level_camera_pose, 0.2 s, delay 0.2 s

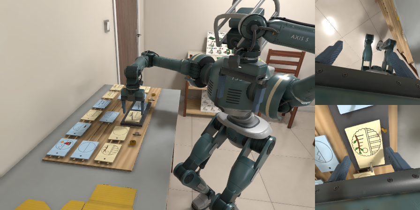R -113 496 945, 0 100 -1, 99 0 -14, 84. L 244 252 566, 0 100 0, -59 0 81, 110. Base. Camera 560, 1 43 90, 100 -2 0
R472624486500600499599500486084 L561563391500600500441500581110 B500500500

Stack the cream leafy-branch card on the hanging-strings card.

R465616505500600499599500486084 L561563392
